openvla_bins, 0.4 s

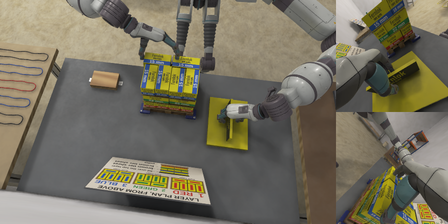R -37 -245 951, 20 62 76, 97 -2 -23, 119, tips 21 -21 148, 30 137 149, 6 137 151. L 299 33 1039, -1 38 92, 99 13 -4, 44, tips 22 -23 153, 29 -87 154, 6 -89 154. Camera 1037, 1 -38 -93

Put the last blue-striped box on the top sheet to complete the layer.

121 123 115 129 127 129 255 128 129 128 128 128 128 128 128 128 128 128 128 128 128 128 67 128 124 128 128 132 128 128 133 128
